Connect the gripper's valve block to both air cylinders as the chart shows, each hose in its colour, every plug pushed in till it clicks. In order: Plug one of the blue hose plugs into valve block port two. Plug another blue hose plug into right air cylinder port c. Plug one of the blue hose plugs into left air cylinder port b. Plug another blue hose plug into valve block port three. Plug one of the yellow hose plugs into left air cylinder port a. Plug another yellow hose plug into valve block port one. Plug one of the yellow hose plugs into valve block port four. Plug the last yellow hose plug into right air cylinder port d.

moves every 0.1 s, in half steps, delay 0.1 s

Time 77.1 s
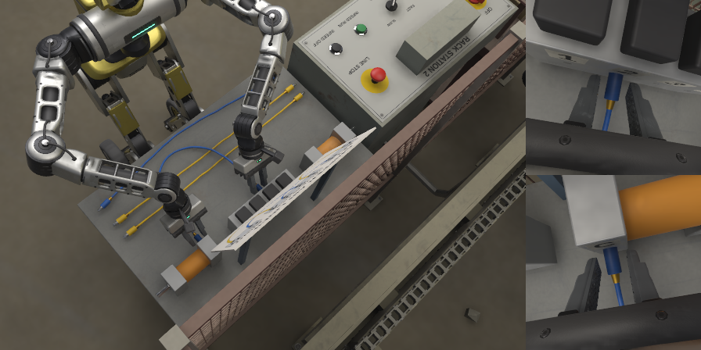C569 R481846331534587464427500432030e393784365 L523846369521585451427480434030e528783464

R480464517500506500500 L494464529502492501500
R468460523500516500500 L493460549503482500500
R454464527500530500500 L499462570506468500500e508450533
R442470532500542500500 L503470592508454499500
R429478534500550500500 L509478610508446499500
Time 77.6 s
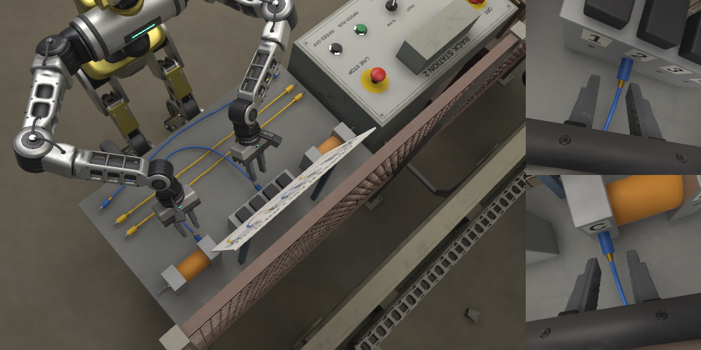C569 R474838336530587460419500441030e387779366 L522838379527586456436481425030e531775470

R418482538500552500500e467476508 L512484625508444499500
R411488540500552500500 L514490635508444499500
R407492542502554501500 L514494638510446501500
R403500541502554501500 L514498638510448501500
R401506539502552501500 L517504638510448501500e515484563
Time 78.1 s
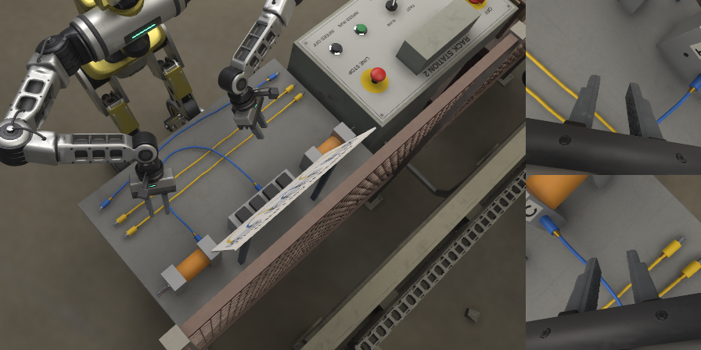C569 R453833346508586450401501484030e377775368 L524834412543588480480487403030e535766484

R402510538502552501500 L517510638511446499500
R407514536500554503500 L517514638511446499500
R412520533500554503500 L517518635508444499500
R417526527502552501500 L518524628508444499500
R428530520500548500500 L518528609511446499500
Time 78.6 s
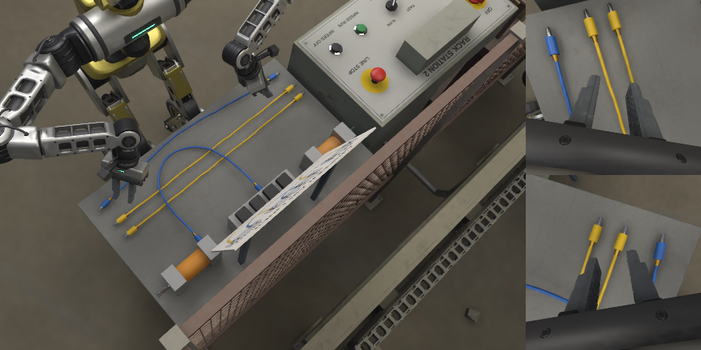C569 R428836356484586452405500532030e366777369 L529836448546588508528494404030e539766502

R442532513500544500500 L517532588510452501500e507520538
R456532505502532501500 L514534564507464501500e507516529
R471532497502520501500 L512532542504478501500
R484524494 L509522521503490500500
R494510498500502500500 L505510507
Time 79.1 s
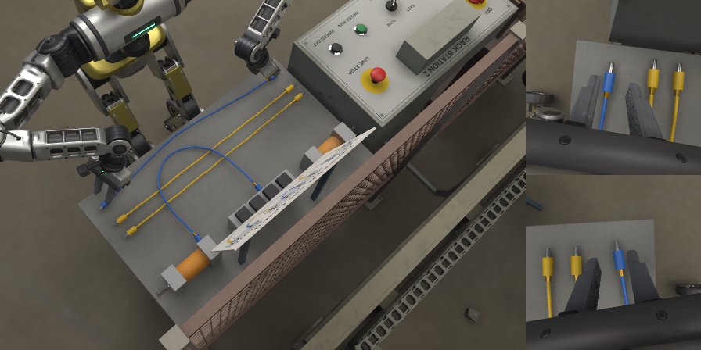C569 R413844359469587461422500562030e360782370 L533844469539587530560500420030e542771513

hold
hold
hold
R500518500 L503516500
R500536500 L503534500
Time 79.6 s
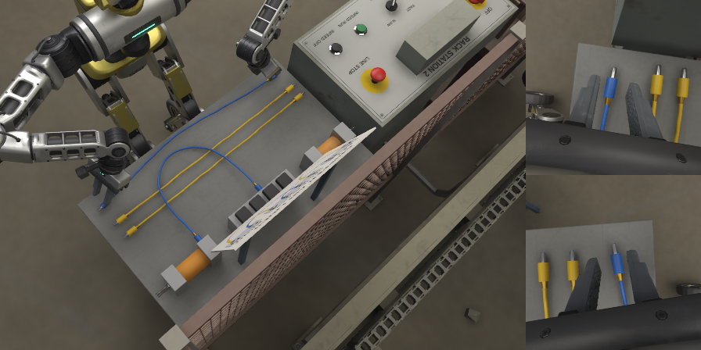C569 R412846358469587461422500563030e360783370 L533846470539587531561500421030e542772513

R500546500e512508495 L503546500
R500546500 L500546500e506526484
R500540500 L500540500e506530490
R500530500 L500530500e505528494
R500516500 L500516500498500499500e503518497
